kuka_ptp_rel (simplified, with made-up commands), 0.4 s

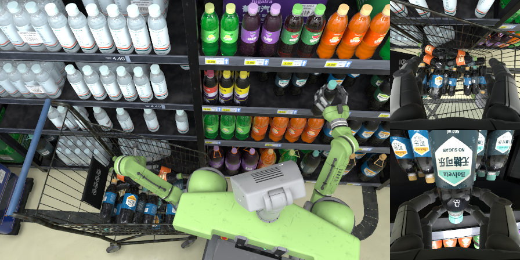R joints 8 -25 83 81 49 -63 -93, 634 -166 1270, 95 30 -1, -30 95 0, 54, tips 18 -34 146, 18 36 146, -18 21 146, -18 -20 146. L joints 80 -23 73 73 84 -145 90, 251 576 952, 44 8 -89, 19 -98 0, 126, tips 18 73 147, 18 -73 147, -18 -73 147, -18 73 147. Torso joints 691. Base. Camera -250 86 2432, 43 17 -88, 27 -96 -5

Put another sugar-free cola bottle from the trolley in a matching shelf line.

R: PTP_REL {A1 -3.54, A2 14.65, A3 -5.91, A4 -13.15, A5 -5.03, A6 6.44, A7 -1.52}
R: GRIP(39.1)
R: SET_ring({ring_x -1.0, ring_y -1.0, ring_z 1.0})
L: PTP_REL {A1 0.04, A2 -0.09, A3 0.13, A4 0.16, A5 -0.42, A6 -0.13, A7 0.17}
